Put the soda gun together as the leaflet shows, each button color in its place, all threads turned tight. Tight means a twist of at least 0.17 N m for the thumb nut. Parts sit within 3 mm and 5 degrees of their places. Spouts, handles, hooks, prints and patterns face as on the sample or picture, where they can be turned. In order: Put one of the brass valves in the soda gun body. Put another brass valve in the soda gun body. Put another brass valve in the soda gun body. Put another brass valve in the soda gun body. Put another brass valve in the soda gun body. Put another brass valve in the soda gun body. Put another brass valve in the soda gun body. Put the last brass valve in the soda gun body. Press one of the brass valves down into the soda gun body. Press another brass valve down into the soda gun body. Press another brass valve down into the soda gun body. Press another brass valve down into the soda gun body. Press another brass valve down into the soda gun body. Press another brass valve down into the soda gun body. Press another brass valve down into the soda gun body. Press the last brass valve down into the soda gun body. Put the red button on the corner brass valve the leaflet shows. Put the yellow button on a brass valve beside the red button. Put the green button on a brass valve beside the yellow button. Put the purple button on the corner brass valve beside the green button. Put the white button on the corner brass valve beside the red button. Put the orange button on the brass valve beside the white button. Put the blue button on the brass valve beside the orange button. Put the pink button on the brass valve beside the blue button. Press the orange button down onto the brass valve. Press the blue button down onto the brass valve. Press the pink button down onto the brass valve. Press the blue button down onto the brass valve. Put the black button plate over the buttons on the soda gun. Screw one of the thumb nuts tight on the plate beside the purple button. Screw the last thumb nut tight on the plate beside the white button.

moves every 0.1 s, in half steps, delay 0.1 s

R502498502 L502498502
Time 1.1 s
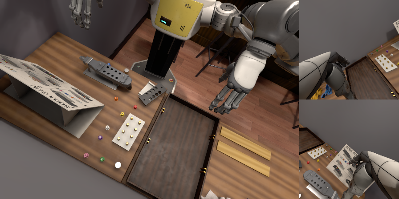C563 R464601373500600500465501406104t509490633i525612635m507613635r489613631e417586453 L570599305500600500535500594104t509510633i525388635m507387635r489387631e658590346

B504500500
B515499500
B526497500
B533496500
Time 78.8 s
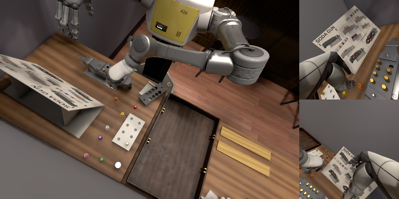C563 R457601360500600500465501406104t509490633i525612635m507613635r489613631e411586440 L488659334500600501581499559010t516468634i516430636m507453579r489456570e593586326

L532518397498468500500m500500502e525520490
L534516395498470500500e525520490
L534518395498470500500e519522492
L532518395498470500500e513522493
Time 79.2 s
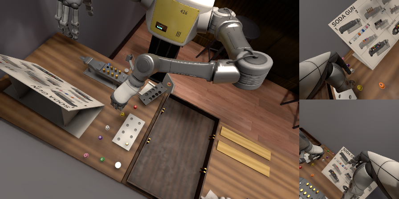C563 R458600360500600500465501406104t509490633i525612635m507613635r489613631e411586440 L494662314500600501568499574010t516468634i516430636m507453580r489456571e598589324

L532518395500470500500e509524493
L532516395498470500500e503522494
L532518397498468500500e496522496
L531524401498470500500e490530495
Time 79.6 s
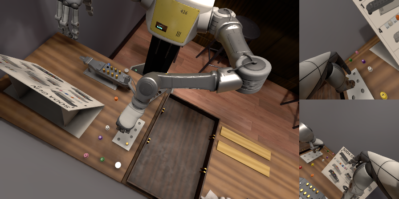C563 R458601360500600500465501406104t509490633i525612635m507613635r489613631e411586440 L500666291501600501549499587010t515468634i516430636m507453580r489456571e600593323

L526530420498476502500e488532495
L516540455498484502500
L508534483
L502518498498498500500
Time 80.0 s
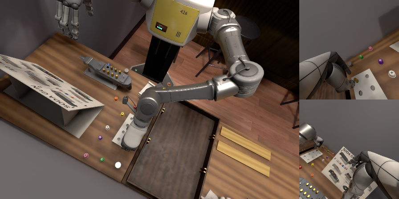C563 R458601360500600500465501406104t509490633i525612635m507613635r489613631e411586440 L504674277500600501535499594010t515468634i516430636m507453580r489456571e599599322

hold
L502498502
hold
L502508500
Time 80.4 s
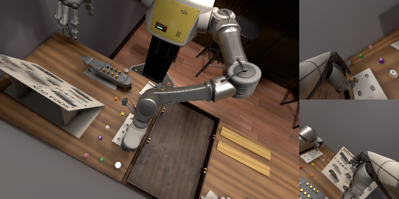C563 R458600360500600500465501406104t509490633i525612635m507613635r489613631e411586440 L504675276500600500535500594010t515468634i516430636m507453580r489456571e598601322

L500528500
L500538498
L502530498
L502516502
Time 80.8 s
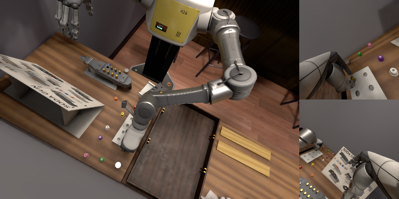C563 R457601360500600500465501406104t509490633i525612635m507613635r489613631e411586440 L504681276500600500535499594010t515468634i516430636m507453580r489456571e598604321

L502506504
L502500502
hold
hold
Lt500497500i500504500
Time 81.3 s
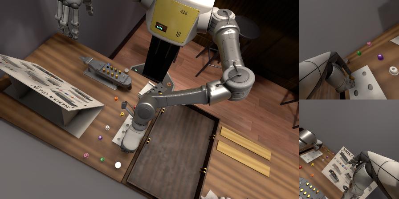C563 R458600360500600500465501406104t509490633i525612635m507613635r489613631e411586440 L504683276500600500535500594010t515468634i516430636m507453580r489456571e597606321

Lt501495500i501506500
hold
Lt501496500i501506500
Lt501496500i500505500
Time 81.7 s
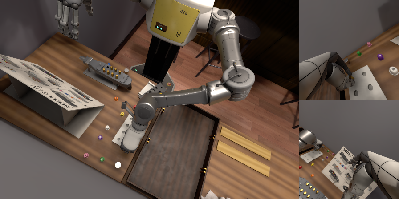C563 R458601360500600500465501406104t509490633i525612635m507613635r489613631e411586440 L504683276500600500535500594003t516463634i517436636m507453581r489456571e597606321

Lt501496500i500506500
Lt501495498i501506497m500500499r500500499
Lt501488496i502512495m500500497r500500497
Lt502483493i503517492m500500496
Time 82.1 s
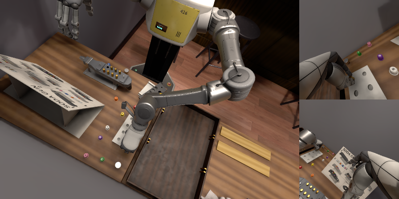C563 R458601360500600500465501406104t509490633i525612635m507613635r489613631e411586440 L504683276500600500535500594000t516462634i517439636m507453580r489456571e597606321

Lt502483494i503516494r500500497
L504486502t501483494i503516494m500500497r500500497
L502464502500502500500t501484495m500500497r500500497
L499438512500506500500t501484495m500500497r500500497e502462504
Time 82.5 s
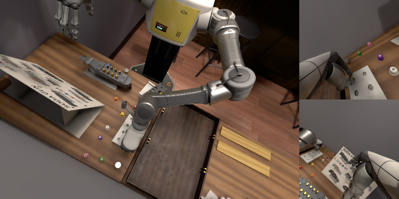C563 R458601360500600501465501406104t509490633i525612635m507613635r489613631e411586440 L504680276500600500536500593000t517461634i518439635m507453575r489456566e598604321

L493418529500512500500t501484495m500500497r500499497e505442509
L487416553500516500500t501484494m500500497r500499497
L479428576500518500500t501484494m500500497r500499497
L475444590500518500500t501484494m500500497
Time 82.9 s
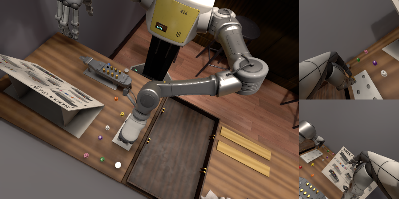C563 R458601360500600500465501406104t509490633i525612635m507613635r489613631e411586440 L501665284500600500544500590000t517461634i518439635m507453572r489455563e599595322

L471456598500518500500t501484494i502517493m500500497r500499498
L470464602502518500500t501484494m500499498e481470510
L468468603502520500500t501484495m500499498r500499499e475470512
L468474603502520500500t501484495e471476511
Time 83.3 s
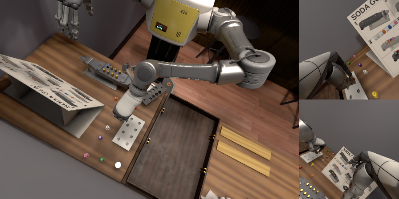C563 R458601360500600501465501406104t509490633i525612635m507613635r489613631e411586440 L495656304500600500555500583000t517461634i517439635m507452568r489454560e598587324

L468480605502518498500t501484495
L468486607500518500500t501484494
L468494607500518500500t501484494
L470498606502518500500t501484494e455492514
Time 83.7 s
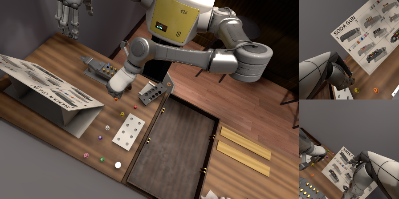C563 R457601360500600501465501406104t509490633i525612635m507613635r489613631e411586440 L487653327500600499566501575000t517461634i517439635m507452568r489454560e592583327

L470498606502518500500t501484495
L468498607502518500500t501484495
L468498607500518500500t501484495
L468500605500518500500t501484494i503516494e439496524
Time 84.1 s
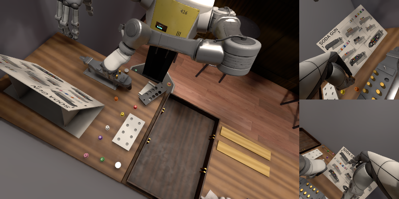C563 R458601360500600501465501406104t509490633i525612635m507613635r489613631e411586439 L480653349500600500576500565000t517461634i517439635m507452568r489454560e581581330

L470504604500518500500t501484494e439498526
L476514586502516500500t501484494e448508521
L487528553502510500500t501484494
L496528522t501484494
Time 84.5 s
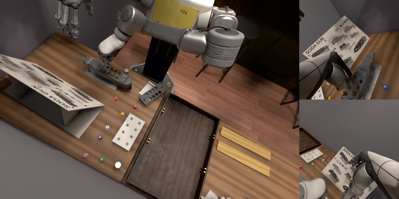C563 R457600360500600500465501406104t509490633i525612635m507613635r489613631e411586439 L473655369501600500583500556000t517461634i518439635m507452568r489454560e569581336

L501514506t501484494
Lt500485494i502517493
Lt500485494
Lt501484495
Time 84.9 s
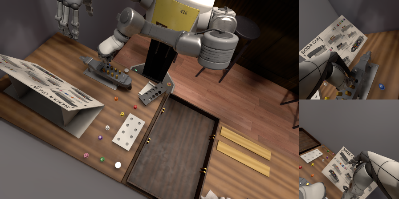C563 R458601360500600501465501406104t509490633i525612635m507613635r489613631e411586439 L473658370501600500583499555000t517461634i517439635m507452568r489454560e566583336

L504506500500500502500t501484495
L504520500499500506500t501484495
L504528500499500508500t501484495
L504524502t501484494
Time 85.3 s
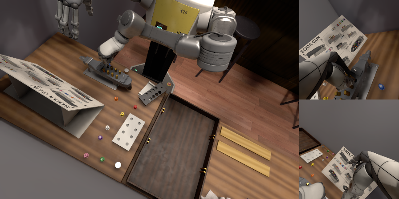C563 R457601360500600500465501406104t509490633i525612635m507613635r489613631e411586439 L473661370498600500583502555000t517461634i517439635m507452567r489454560e567586335

L504514502t501484494
L504508502t500484494
L502504500t500484495
L498502498t500484495
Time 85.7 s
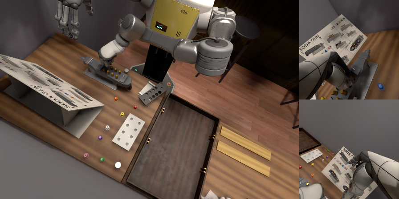C563 R457600360500600500465501406104t509490633i525612635m507613635r489613631e411586439 L473664370497600500583503555000t517461634i517439635m507452567r489454560e566589334

Lt500484495
L502504500t500484494i503516494
L504504502t500484494
Lt500484494
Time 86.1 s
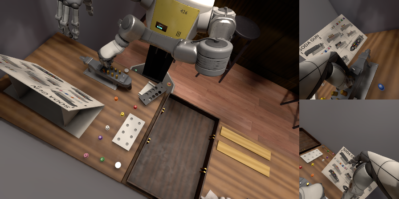C563 R458600360500600500465501406104t509490633i525612635m507613635r489613631e411586439 L473665370497600500583503555000t517461634i517439635m507452567r489454560e566590334

Lt500484495
Lt500484495
Lt500484495
L504506500t501477491i504524489
L504512500t502474489i505527487
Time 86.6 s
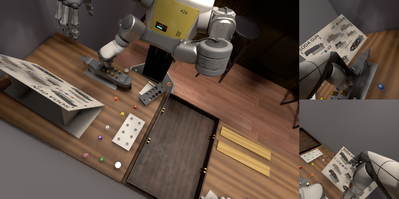C563 R458601360500600500465501406104t509490633i525612635m507613635r489613631e411586439 L473665370497600500583503555000t517461634i518439635m507452567r489454560e566590334

L504516500t502474489
L504520502t501474489
L504522500t501474489
L504518500t501475489
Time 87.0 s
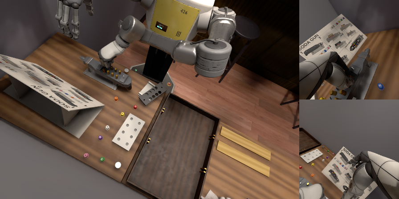C563 R458600360500600500465500406104t509490633i525612635m507613635r489613631e411586439 L473666370496600500583504555000t517460633i517439635m507452567r489454560e566591333

L506516501500500498500t502474489
Lt502475489
Lt502475489
L504512500t501487496i502514495
L502502500t500500501i500501500e498496502
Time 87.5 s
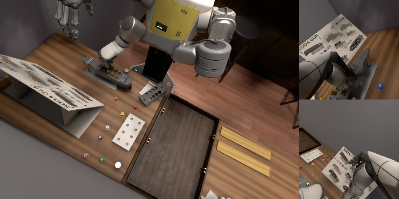C563 R458601360500600500465501406104t509490633i525612635m507613635r489613631e411586439 L473666370496600499583504555000t517460633i517439635m507452567r489454560e566591333

L502498500t500501500i500499500e498492504
L502498500
L504490500t500500499i500499500
L504480500i500499500
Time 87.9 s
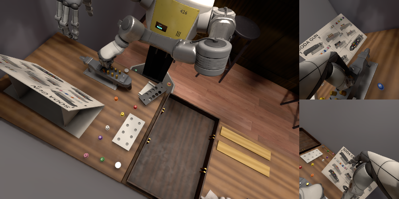C563 R457601360500600501465501406104t509490633i525612635m507613635r489613631e411586439 L473666370497600500583503555002t516463634i517437635m507452567r489454560e566590334

L504474502t499503499i499495499m500500501r500500501
L502472502t499506500i499493499m500500502r500502505
L502478502t499505501i499495500m500501508r500501506
L502488500m500501505r500501506
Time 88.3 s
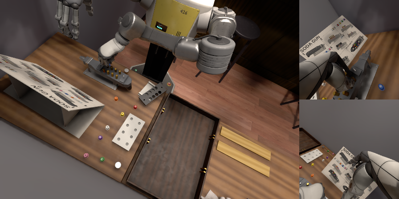C563 R458600360500600500465501406104t509490633i525612635m507613635r489613631e411586439 L473661370497600500583503555007t516465633i517433635m507452568r489454562e567587334

Lm500502505r500501506
Lm499502504
Lr500501503
L502498502500494500500t500496500i500503500m499498505
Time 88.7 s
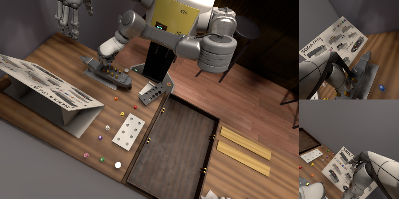C563 R458601360500600500465501406104t509490633i525612635m507613635r489613631e411586439 L473660370497600500583503555010t515468634i516430635m507454576r489456570e567586334

L502496502500480498500t501495500i501504500
L502496502500470498500i501505500
L504498502500468498500t501496500i501505500m500500501
L504500500500468496500t501496500i500504500e472488521
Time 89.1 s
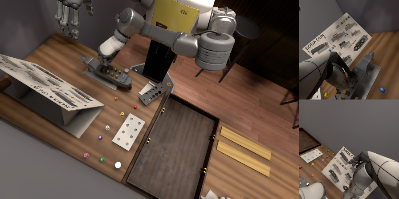C563 R458600360500600501465501406104t509490633i525612635m507613635r489613631e411586439 L473660370498600500576502565004t516464634i517434635m506453580r489457571e564585336

L504500500500468496500i500505500
L504500500500476498500t501496500i500505500
L504500502500488500500t500496500i500505500
Lt501496500i501505500
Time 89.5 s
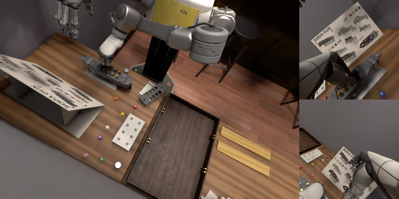C563 R457601360500600500465501406104t509490633i525612635m507613635r489613631e411586439 L473660370500600501559500581000t517459634i517440636m506453581r489457571e559583340

Lt501496500
Lt500496499i501505498m500500499
Lt502483493i503519492m500500497r500500498
Lt502478491i504523490m500500496r500500497
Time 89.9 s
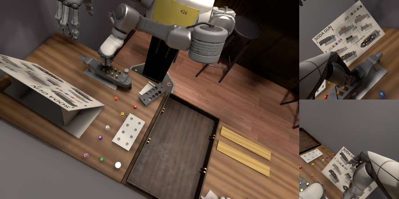C563 R458600360500600500465501406104t509490633i525612635m507613635r489613631e411586439 L473660370500600500559500581000t517456635i518443636m506453580r489457571e559583340

L502502500t501487496i501514495r500500497
L502510500t500498499i498504499m500500497r500500497
L502516500i500503499m500500497r500500497
L502516500m500500497r500500497
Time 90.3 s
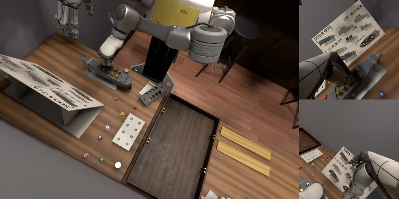C563 R458601360500600500465501406104t509490633i525612635m507613635r489613631e411586439 L473662370500600500559500581000t517456634i518444636m506453575r489457567e558585340

L502518500t501496498m500500497r500499498
L504528502t503484495i502513495m500500499r500499500
L506536503500500498500t502489497i501507497m500500501
L508542501t502490497i501505498m500500502r500500502
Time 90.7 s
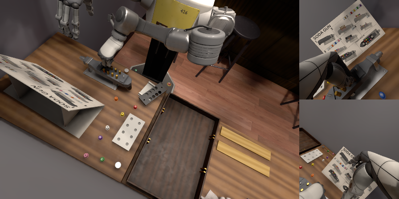C563 R458600360500600500465500406104t509490633i525612635m507613635r489613631e411586439 L473663370499600500559501581000t517459634i518447635m506453572r489456565e558586340

L508542499t502489497m500500503
Lr500500502
hold
hold
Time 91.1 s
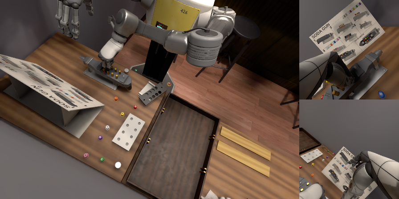C563 R458601360500600500465501406104t509490633i525612635m507613635r489613631e411586439 L473666370499600500559501581000t517460635i519449634m506453576r489456567e557588340

L506498503e498494504
L508474501e506476505
L523468492t502488497i501505498e523476494
L540476486t501492499i500501500m500500501r500500501e536484483
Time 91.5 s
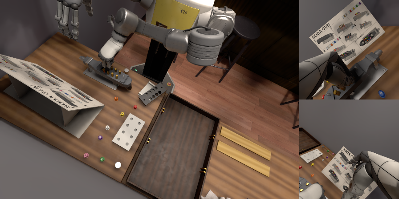C563 R457601360500600501465501406104t509490633i525612635m507613635r489613631e411586439 L473664370500600500559499581000t517459635i519448634m506453576r489456568e558586340

L533494489m500500502r500501502
L515506495t501495499i499498501m500500502
L502514500t501493498i500503499m500500502r500500502
L500516502t501491497i501506498r500500501
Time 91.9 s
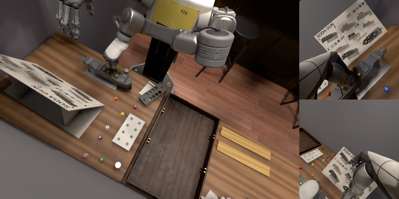C563 R458600360500600500465500406104t509490633i525612635m507613635r489613631e411586439 L479662367500600500559500581000t517457635i518445636m506453578r489457569e563584337

L502520502t502484495i503515495m500500499r500500499
L506530503t501489497i501509497r500500498
L508538501i501509497
L508542499t501489497
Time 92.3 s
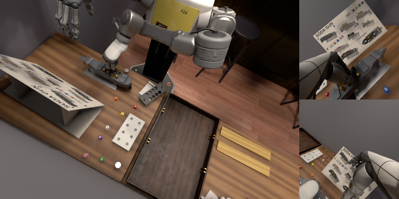C563 R458600360500600500465500406104t509490633i525612635m507613635r489613631e411586439 L478664367499600500559501581000t517457635i519446635m506453578r489456569e562586337

Lt501489497m500500499
L506528501
hold
hold
L504500502
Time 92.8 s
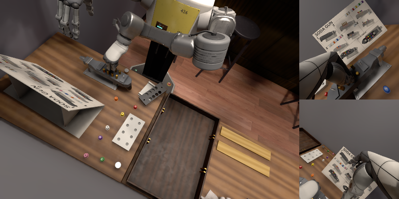C563 R458600360500600500465500406104t509490633i525612635m507613635r489613631e411586439 L478665367499600500559501581000t517458636i519447635m506453576r489456568e562587337

L506474501e506476505
L521470492t501488497e522472496
L538476485t500497499i499499500m500500501r500500501
L535494489m500500502r500500502
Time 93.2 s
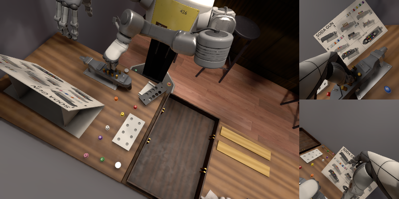C563 R457601360501600501465501406104t509490633i525612635m507613635r489613631e411586439 L480662366500600500559500581000t517457636i519446635m506453576r489456568e565583337

L516506496m500500503
L502514500r500500502
L498516502
L502520502t502482494i503515494r499500500
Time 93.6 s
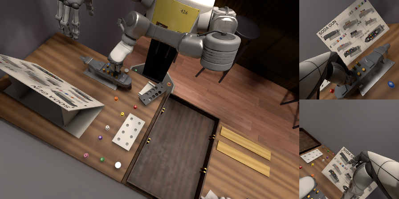C563 R458600360500600500465501406104t509490633i525612635m507613635r489613631e411586439 L484663365500600500559500581000t517458636i518446635m506453579r489456571e568584335

L506530501t502486496i502509497m500500498r500500498
L508538501t502487496
L508540501t502486496r500500498
L508538501t502486496m500500499
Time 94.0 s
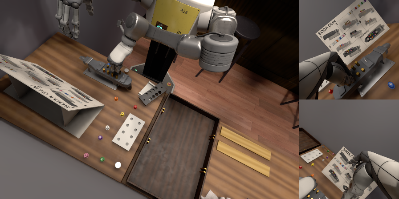C563 R458600361500600500465500406104t509490633i525612635m507613635r489613631e411586439 L484664365499600499559501581000t517459636i520447635m506453578r489456569e567586334

Lt502486496
hold
hold
L504500502
L504474500e505476507
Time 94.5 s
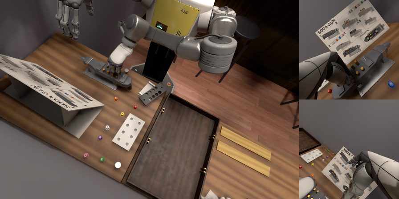C563 R458600360500600500465500406104t509490633i525612635m507613635r489613631e411586439 L484665365499600500559501581000t517458636i519447635m506453577r489456568e568586334

L521468492t502486496i501510496e524472498
L540476486t501497499i499499500
L533494489t501496499i499500500m500500501r500500501
L515506495t501492497i500506498
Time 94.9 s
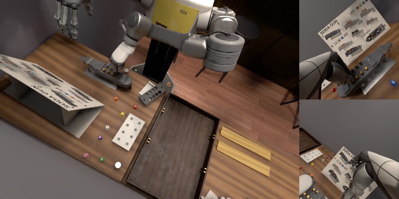C563 R457601360500600500465501406104t509490633i525612635m507613635r489613631e411586439 L487661363500600500559500581000t517456635i519445636m506453577r489456568e572583333

L502514500t501490497i501510497
L500518502t501491497i501509497
L502522502t501490497m500500499r500500499
L506532503t501488496i502511496m500500498
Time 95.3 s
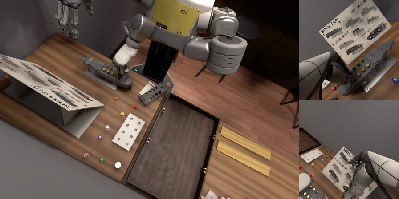C563 R457600360500600500465501406104t509490633i525612635m507613635r489613631e411586439 L489663362500600500559500581000t517456635i518445635m506453578r489456569e573584332

L508538501t502489497i502510497
L508540499
L508538499t501488497
hold
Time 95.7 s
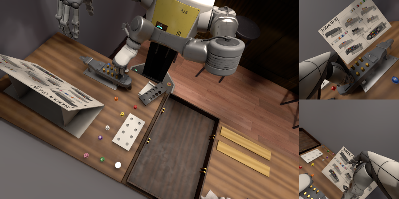C563 R458600360500600500465500406104t509490633i525612635m507613635r489613631e411586439 L489665362499600500559501581000t517457636i519446635m507453576r489456568e573587332

hold
L504500500
L502474500e505474507
L500468500t501489496
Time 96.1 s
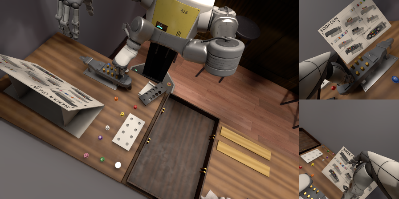C563 R458601360500600500465500406104t509490633i525612635m507613635r489613631e411586439 L489665362500600500559500581000t517456636i519445636m507453576r489456568e573586332

L500472498t501496498i500502499m500500502r500500501
L490488475
L478498452t501492498i500507498m500500502
L483508462t502486495i502514495m501500500
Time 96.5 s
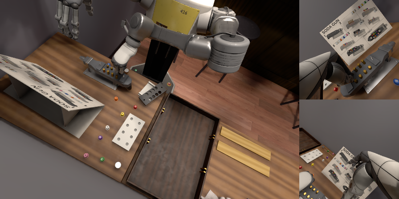C563 R458600360500600500465500406104t509490633i525612635m507613635r489613631e411586439 L487660358500600500559500581000t517456635i518443636m506453578r489456569e575583332

L495512485t501485495m500500498r500500498
L502512500t501489496i502510496
L504514504t501489496i501511496m500500497r500500497
L504524502t502487495i502513495r500499498
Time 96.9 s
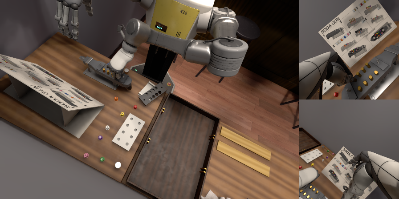C563 R458600360500600501465501406104t509490633i525612635m507613635r489613631e411586439 L485662354500600500559500581000t518455635i518444636m507453576r489456568e575585331

L504534500t502483494i503518493e492520497
L506542501t502481493i504521492
L508546499t502479492i504521491m500499499
L508540499t502485494i503515494
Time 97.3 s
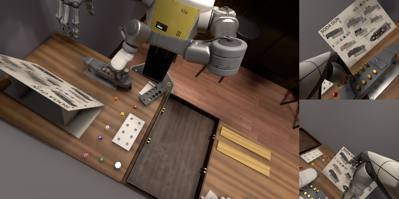C563 R458600361500600500465500406104t509490633i525612635m507613635r489613631e411586439 L485664355499600500559501581000t518455635i518444636m507453574r489455566e574586331

Lt501490497i502510497m500500501
Lt502481493i503519492m500500501
Lt503478492i504525489m500500499
L506526499t502484494i502520492m500500499
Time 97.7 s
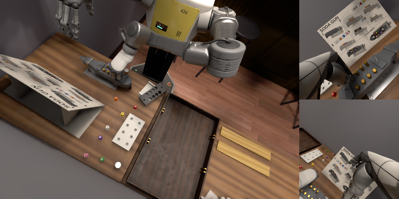C563 R458600361500600500465500406104t509490633i525612635m507613635r489613631e411586439 L486665355499600500559501581000t518453634i520443636m507452574r489455566e574587331

L504502498t501490497i501514495
L500476500t500496498i501506498m500500502r500500501
L481470510t501495498i501507498m500500503r500501502
L468476521t501493498m500500503r500501503
